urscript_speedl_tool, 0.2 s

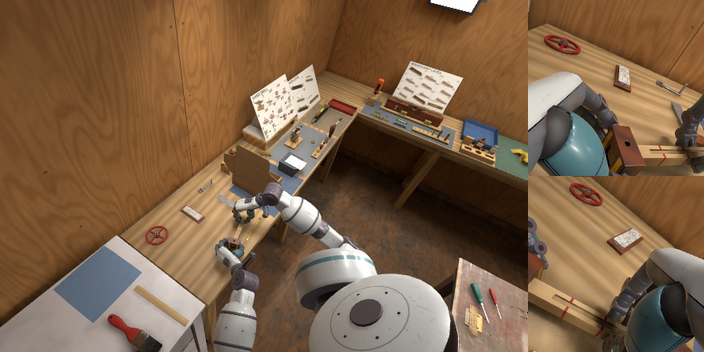R 17 1148 793, -2 100 -4, -96 -1 26, 14, tips 21 40 153, 30 74 155, 6 74 154. L -20 1158 657, 22 55 80, 97 -1 -26, 50, tips 22 -22 153, 30 -92 154, 6 -92 155. Base. Camera 1191, 8 72 69, 99 -11 0

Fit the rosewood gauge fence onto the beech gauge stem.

speedl(in_tool([0.100, 0.006, 0.012, -0.01, 0.05, -0.04]), a=5) # right
rq_move(255) # right
set_thumb([0.000, 0.000, 0.000]) # right
set_index([0.000, 0.000, 0.000]) # right
set_middle([0.000, 0.000, 0.000]) # right
speedl(in_tool([-0.003, 0.000, 0.003, 0.00, 0.00, 0.00]), a=5) # left
rq_move(180) # left
set_thumb([0.000, 0.000, 0.000]) # left
set_index([0.000, 0.000, 0.000]) # left
set_middle([0.000, 0.000, 0.000]) # left
set_base([0.000, 0.000, 0.00])
